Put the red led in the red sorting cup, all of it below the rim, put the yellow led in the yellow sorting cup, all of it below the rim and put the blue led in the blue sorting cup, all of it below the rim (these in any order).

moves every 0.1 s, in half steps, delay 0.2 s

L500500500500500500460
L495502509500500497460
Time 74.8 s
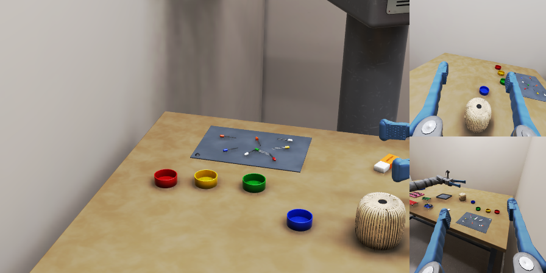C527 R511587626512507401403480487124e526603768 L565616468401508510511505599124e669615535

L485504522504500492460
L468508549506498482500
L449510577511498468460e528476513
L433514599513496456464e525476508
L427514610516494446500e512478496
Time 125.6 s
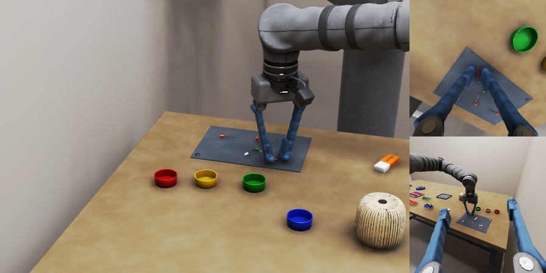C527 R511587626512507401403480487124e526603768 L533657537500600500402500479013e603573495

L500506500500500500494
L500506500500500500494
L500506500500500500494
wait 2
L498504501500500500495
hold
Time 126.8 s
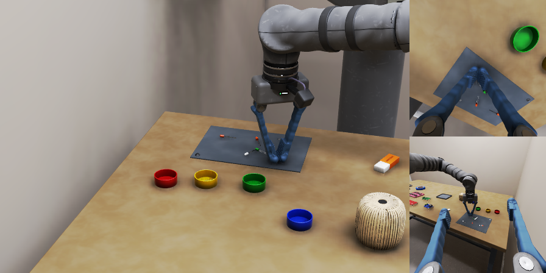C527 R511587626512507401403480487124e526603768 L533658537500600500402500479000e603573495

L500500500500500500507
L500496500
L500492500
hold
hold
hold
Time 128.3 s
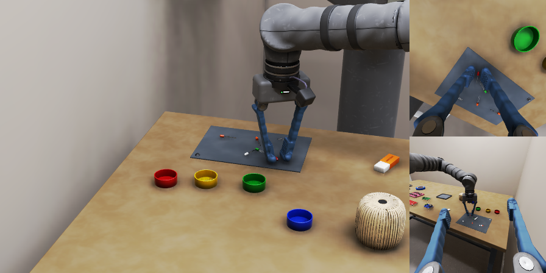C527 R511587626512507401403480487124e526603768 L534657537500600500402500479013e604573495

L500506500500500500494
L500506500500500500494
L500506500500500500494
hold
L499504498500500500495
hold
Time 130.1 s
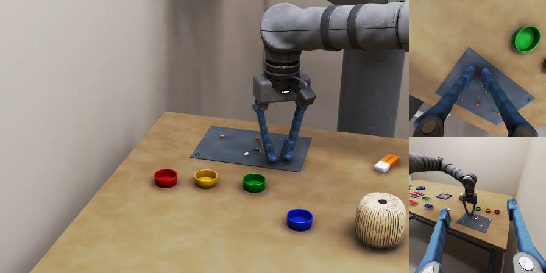C527 R511587626512507401403480487124e526603768 L534657537500600500402500480013e604573495

L500500500
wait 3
L501502502
L503506500
L503510500
L503512500
L500510500
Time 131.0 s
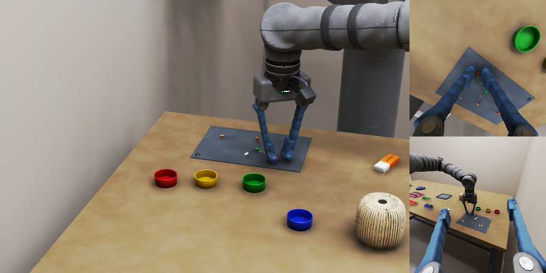C527 R511587626512507401403480487124e526603768 L535657537500600500402500480013e604573495

hold
L500506500500500500494
L500506500500500500494
L500506500500500500494
hold
hold
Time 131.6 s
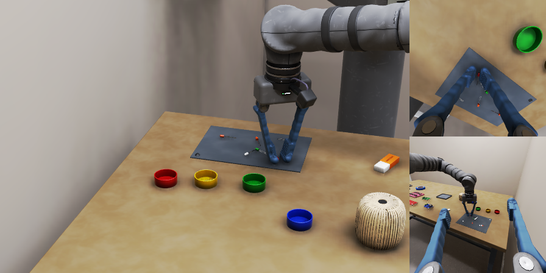C527 R511587626512507401403480487124e526603768 L535658537500600500402500479005e604573495

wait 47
L500502500
L500498500
L500494500
L500488500
L500480500
L500476500
L500480500
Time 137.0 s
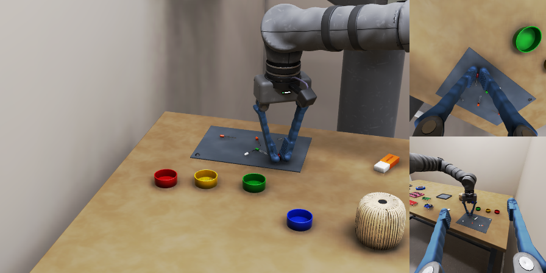C527 R511587626512507401403480487124e526603768 L535657537500600500402500479005e604573495

hold
hold
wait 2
L498494501
L494484499500502500500
L479464493495508504500
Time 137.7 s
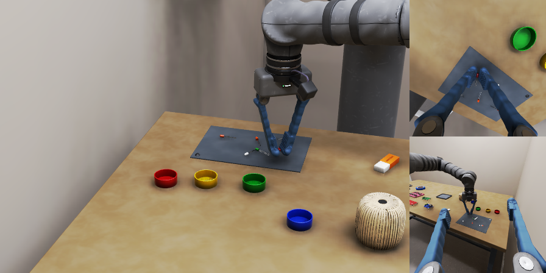C527 R511587626512507401403480487124e526603768 L535654537500600500402500479005e605572495

L459450487489516506500
L437448479482524509500e458480502
L424458476478530510500e445480505
L419470472475534510500
L419480475473534511500
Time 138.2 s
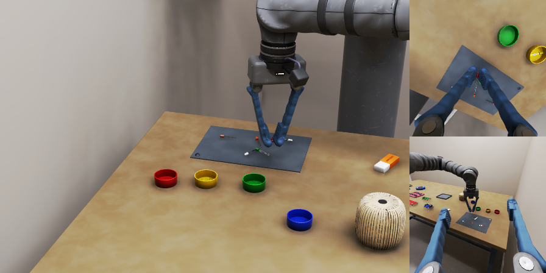C527 R511587626512507401403480487124e526603768 L530647536497600496401497487005e602571495

L422488476472534510500
L423492477472534510500
L424496476471534508500
L424500476469534507500
L424502476469534507500
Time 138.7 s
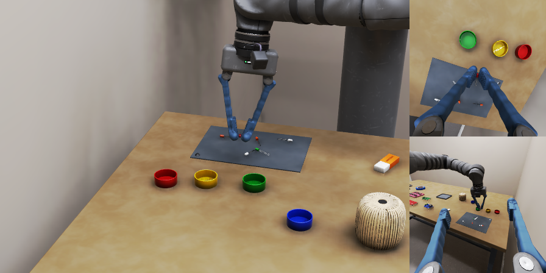C527 R511587626512507401403480487124e526603768 L513643531487597479401490512005e589568497

L423506477468532505500
L420508477470532504500e441492522
L419512475468532502500
L416516472468530502500
L419518472470526501500
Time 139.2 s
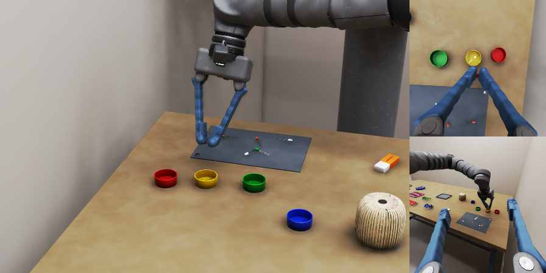C527 R511587626512507401403480487124e526603768 L498644526478590464407492536005e578567500

L432518475477520500500
L449516482486514501500
L470510488
hold
hold
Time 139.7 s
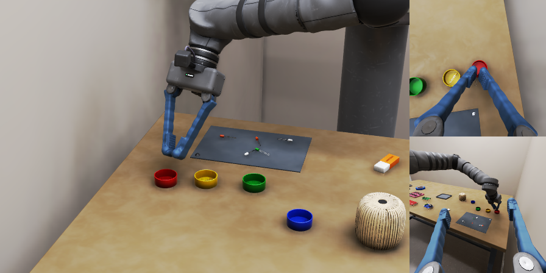C527 R511587626512507401403480487124e526603768 L483647520471583452415500552005e566568505

hold
hold
L496500495
L493502488
L486502476
L483506470
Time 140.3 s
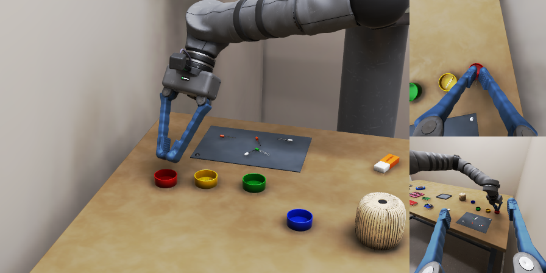C527 R511587626512507401403480487124e526603768 L481648520469582452416500554005e566568505

L483512470
L487520477
L494524489
L499524498
L502518506
